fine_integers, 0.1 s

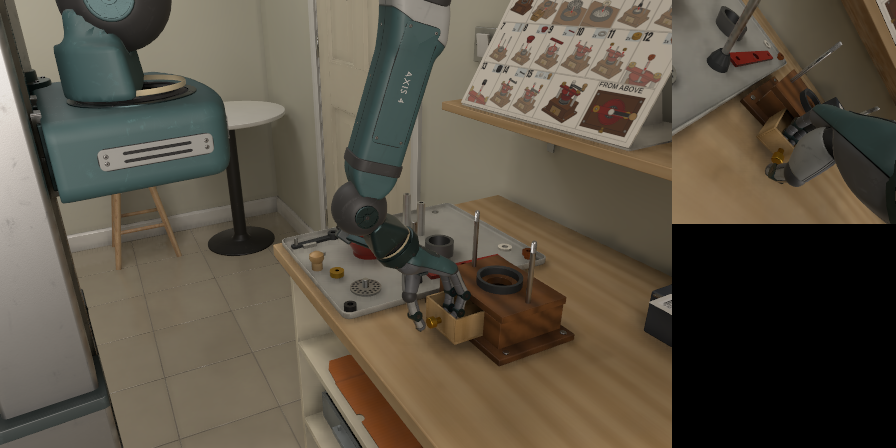R 429 -88 39, 1 -14 -99, 100 -8 2, 33, tips 15 23 124, 21 71 125, 4 71 125. Base. Camera -37 -667 525, 42 81 -40, 88 -48 -4
42856,-8763,3910,22291,20557,-1317,3328,1543,2292,12419,2071,7103,12512,448,7136,12518,0,0,0

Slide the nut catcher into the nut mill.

42860,-8763,5302,22297,20537,-1339,3402,1556,2235,12422,2066,7073,12519,453,7100,12526,-1,0,-1
